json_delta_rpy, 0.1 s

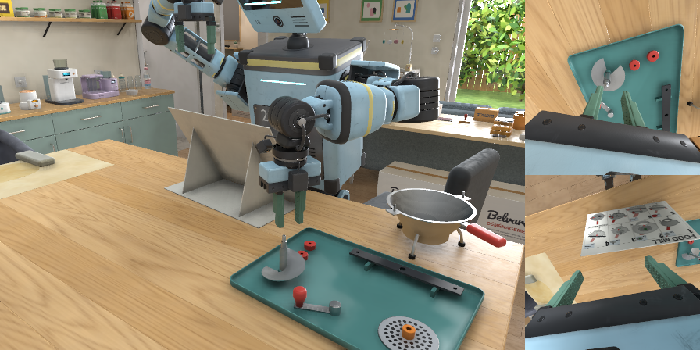R 333 -152 442, 0 0 -100, 0 100 0, 110. L 553 320 136, -1 0 -100, -86 51 1, 33. Base. Camera 1164 715 498, -75 -57 -35, -60 80 0

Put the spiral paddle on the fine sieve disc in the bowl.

{"left": {"position": {"x": 2.4, "y": -1.4, "z": -3.1}}}
